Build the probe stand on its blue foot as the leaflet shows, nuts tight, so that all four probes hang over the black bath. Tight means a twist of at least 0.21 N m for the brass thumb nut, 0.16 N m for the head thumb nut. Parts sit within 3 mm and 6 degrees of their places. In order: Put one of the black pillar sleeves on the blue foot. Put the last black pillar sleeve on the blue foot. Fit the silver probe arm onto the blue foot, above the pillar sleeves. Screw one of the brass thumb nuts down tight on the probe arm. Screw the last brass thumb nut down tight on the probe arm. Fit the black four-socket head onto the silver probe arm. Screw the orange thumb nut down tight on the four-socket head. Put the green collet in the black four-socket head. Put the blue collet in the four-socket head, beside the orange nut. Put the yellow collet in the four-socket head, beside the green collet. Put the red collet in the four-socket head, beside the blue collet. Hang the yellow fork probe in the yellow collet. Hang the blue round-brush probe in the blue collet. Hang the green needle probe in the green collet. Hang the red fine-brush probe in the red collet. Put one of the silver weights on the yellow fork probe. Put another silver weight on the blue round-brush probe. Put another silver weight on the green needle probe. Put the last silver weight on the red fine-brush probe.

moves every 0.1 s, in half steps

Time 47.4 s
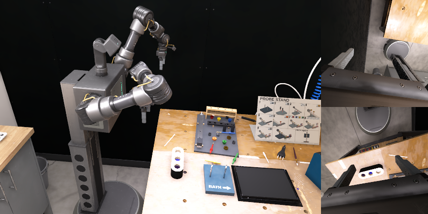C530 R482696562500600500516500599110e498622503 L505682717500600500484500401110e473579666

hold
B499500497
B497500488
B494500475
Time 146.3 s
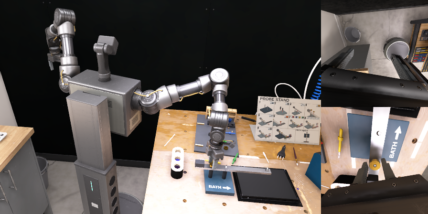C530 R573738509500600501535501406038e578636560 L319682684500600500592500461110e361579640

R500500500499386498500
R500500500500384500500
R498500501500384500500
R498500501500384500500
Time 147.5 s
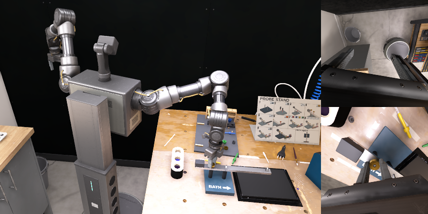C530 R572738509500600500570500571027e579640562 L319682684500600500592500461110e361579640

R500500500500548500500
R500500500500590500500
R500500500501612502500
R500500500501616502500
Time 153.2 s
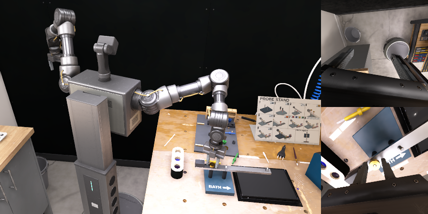C530 R572738509500600500593500464038e578638561 L319682684500600500592500461110e361579640

R497500500500384500500
R500500500500384500500
R500500500500384500500
R499500498500390500483
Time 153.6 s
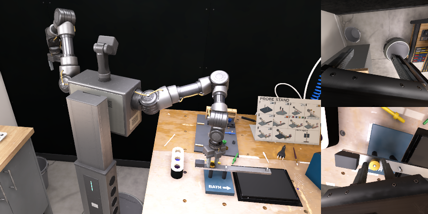C530 R572738509500600500589500546038e579640562 L319682684500600500592500461110e361579640

R499500498500432500500
R500500500500474500500
hold
R498500501500508500500
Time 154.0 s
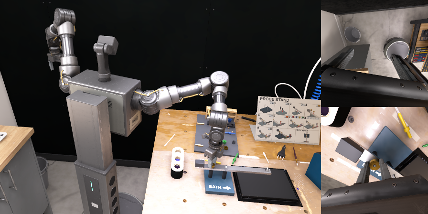C530 R572738509500600500570500571026e579641562 L319682684500600500592500461110e361579640

R500500500500546500493
R500500500500586500504e498486494
R500500500500606500500
R500500500501612502500
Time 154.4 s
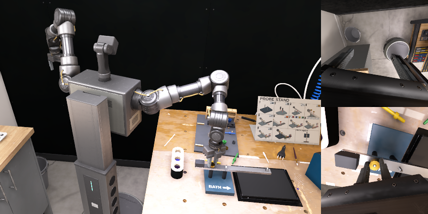C530 R572738509500600500596500527026e579639562 L319682684500600500592500461110e361578640

R500500500501610502500
R500500500501610502500
R500500500500612500500
R500500500501612502500
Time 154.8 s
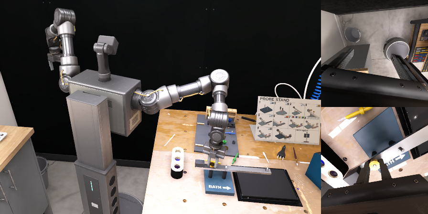C530 R573738509500600500591500459026e578637561 L319682684500600500592500461110e361579640

R500500500501612502500
R500500500501612502500
R500500500501612502500
R499500498501612502500
